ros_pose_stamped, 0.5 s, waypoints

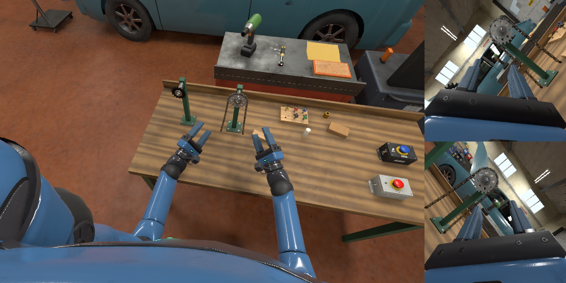R 583 -63 255, 85 48 22, 3 -47 88, 52. L 572 166 230, 90 -38 23, 2 -47 -88, 52. Base. Camera 98 16 917, 52 13 -85, 23 -97 0
right_pose: {position: {x: 0.5833, y: -0.0628, z: 0.2554}, orientation: {x: 0.422, y: 0.459, z: 0.745, w: 0.238}}
right_gripper: {position: 0.0525}
left_pose: {position: {x: 0.5718, y: 0.1660, z: 0.2305}, orientation: {x: -0.448, y: 0.431, z: -0.732, w: 0.278}}
left_gripper: {position: 0.0524}
base: {forward: 0.0000, left: 0.0000, turn_left: 0.000}

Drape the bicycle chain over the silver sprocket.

finished: true
